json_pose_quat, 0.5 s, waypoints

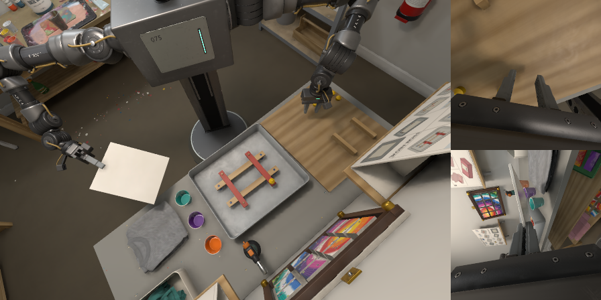R 384 -450 199, 63 71 -31, -14 -29 -95, 3. L 322 470 84, 9 -1 -100, -25 -97 -2, 36. Base. Camera 757 89 915, -39 -4 -92, 22 97 -14
{"right": {"position": [0.384, -0.450, 0.199], "rotation": [0.538, -0.770, 0.254, -0.231], "gripper": 0.003}, "left": {"position": [0.322, 0.470, 0.084], "rotation": [0.002, -0.991, 0.127, -0.045], "gripper": 0.036}, "base": [0.000, 0.000, 0.000]}

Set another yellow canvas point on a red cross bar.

{"right": {"position": [0.384, -0.450, 0.200], "rotation": [0.540, -0.768, 0.254, -0.232], "gripper": 0.000}, "left": {"position": [0.259, 0.535, 0.061], "rotation": [0.001, -0.976, 0.217, 0.000]}}
